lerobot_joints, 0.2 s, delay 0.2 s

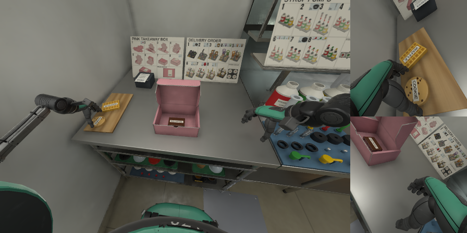R joints 13 79 -13 128 69 -57 16, 433 -260 132, 0 0 -100, 90 44 0, 79, tips 15 0 125, 21 94 126, 4 94 125, -13 95 121, -28 95 107. L joints 0 59 8 98 49 -60 18, 489 486 49, 1 -1 -100, -98 -22 0, 95, tips 15 8 124, 21 -102 126, 4 -102 125, -12 -103 122, -27 -98 105. Torso joints 274. Base. Head 7 42. Camera 123 10 507, 67 9 -74, 12 -99 -1
{"right_j1.pos": 13.3, "right_j2.pos": 78.8, "right_j3.pos": -12.8, "right_j4.pos": 127.8, "right_j5.pos": 68.8, "right_j6.pos": -57.2, "right_j7.pos": 15.7, "right_grip.pos": 83, "right_thumb_x.pos": 15.2, "right_thumb_y.pos": -0.2, "right_thumb_z.pos": 124.7, "right_index_x.pos": 20.9, "right_index_y.pos": 94.2, "right_index_z.pos": 125.6, "right_middle_x.pos": 4.2, "right_middle_y.pos": 94.1, "right_middle_z.pos": 125.4, "right_ring_x.pos": -12.5, "right_ring_y.pos": 95.3, "right_ring_z.pos": 121.3, "right_little_x.pos": -27.7, "right_little_y.pos": 95.5, "right_little_z.pos": 106.8, "left_j1.pos": 0.5, "left_j2.pos": 58.6, "left_j3.pos": 8.0, "left_j4.pos": 98.5, "left_j5.pos": 48.9, "left_j6.pos": -60.3, "left_j7.pos": 18.2, "left_grip.pos": 99, "left_thumb_x.pos": 14.7, "left_thumb_y.pos": 8.1, "left_thumb_z.pos": 124.0, "left_index_x.pos": 21.0, "left_index_y.pos": -101.6, "left_index_z.pos": 125.6, "left_middle_x.pos": 3.8, "left_middle_y.pos": -101.8, "left_middle_z.pos": 125.4, "left_ring_x.pos": -12.4, "left_ring_y.pos": -102.7, "left_ring_z.pos": 122.0, "left_little_x.pos": -27.5, "left_little_y.pos": -98.4, "left_little_z.pos": 105.4, "t1.pos": 273.6, "forward.pos": 0.0, "left.pos": 0.0, "turn_left.pos": 0.0, "pan.pos": 6.9, "tilt.pos": 42.0}

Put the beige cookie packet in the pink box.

{"right_j1.pos": 13.3, "right_j2.pos": 78.8, "right_j3.pos": -12.8, "right_j4.pos": 127.8, "right_j5.pos": 68.8, "right_j6.pos": -57.1, "right_j7.pos": 15.7, "right_grip.pos": 83, "right_thumb_x.pos": 15.3, "right_thumb_y.pos": -0.5, "right_thumb_z.pos": 124.7, "right_index_x.pos": 20.9, "right_index_y.pos": 94.4, "right_index_z.pos": 125.6, "right_middle_x.pos": 4.1, "right_middle_y.pos": 93.8, "right_middle_z.pos": 125.4, "right_ring_x.pos": -12.6, "right_ring_y.pos": 95.1, "right_ring_z.pos": 121.4, "right_little_x.pos": -27.7, "right_little_y.pos": 95.4, "right_little_z.pos": 107.0, "left_j1.pos": 0.5, "left_j2.pos": 56.9, "left_j3.pos": 6.3, "left_j4.pos": 96.9, "left_j5.pos": 46.3, "left_j6.pos": -58.2, "left_j7.pos": 19.1, "left_grip.pos": 98, "left_thumb_x.pos": 14.7, "left_thumb_y.pos": 8.1, "left_thumb_z.pos": 124.0, "left_index_x.pos": 21.0, "left_index_y.pos": -101.6, "left_index_z.pos": 125.8, "left_middle_x.pos": 3.9, "left_middle_y.pos": -101.0, "left_middle_z.pos": 125.2, "left_ring_x.pos": -12.4, "left_ring_y.pos": -102.8, "left_ring_z.pos": 122.0, "left_little_x.pos": -27.9, "left_little_y.pos": -100.8, "left_little_z.pos": 104.4, "t1.pos": 273.6, "forward.pos": -0.1, "left.pos": -0.1, "turn_left.pos": 0.0, "pan.pos": 6.9, "tilt.pos": 42.0}
